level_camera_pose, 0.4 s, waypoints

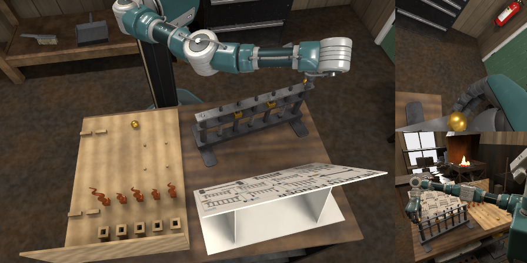R 322 627 567, 0 100 0, 40 0 92, 25, tips 15 25 125, 24 65 125, 7 64 126, -10 40 66, -22 39 59. Base. Camera 823, -3 85 53, 100 4 0
R581657392500600500540500592025t500500500i500500500m500500500r500500500l500500500 B500500500

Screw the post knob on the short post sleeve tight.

R581657391500600500540500592007t502519495i499494498m499491496r500500497l501501497
